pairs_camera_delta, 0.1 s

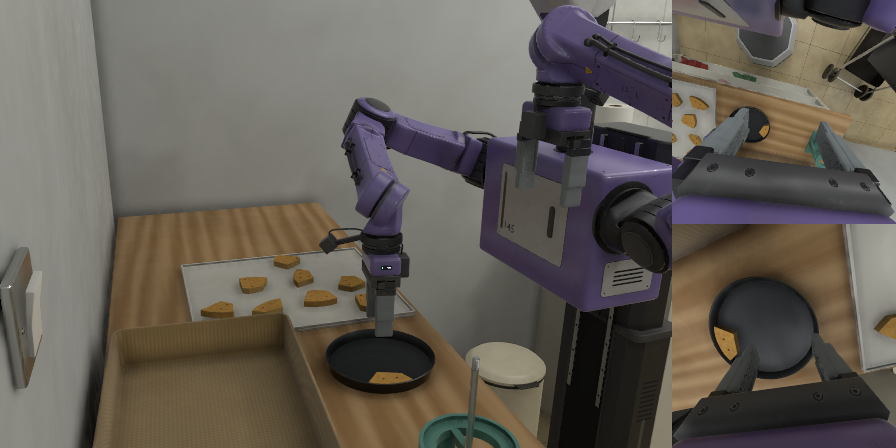R 73 162 1101, -1 97 25, -12 -25 96, 73. L 309 -52 948, -1 95 32, 34 30 -89, 94. Base. Camera 566, 1 -95 -32

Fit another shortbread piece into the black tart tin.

R: position x=-5 y=-23 z=+78 rotation rx=+2.1 ry=-8.1 rz=-2.8 | L: position x=+0 y=+0 z=+0 rotation rx=-0.1 ry=+0.0 rz=+0.0 | base forward=+0 left=+0 turn_left=+0.0
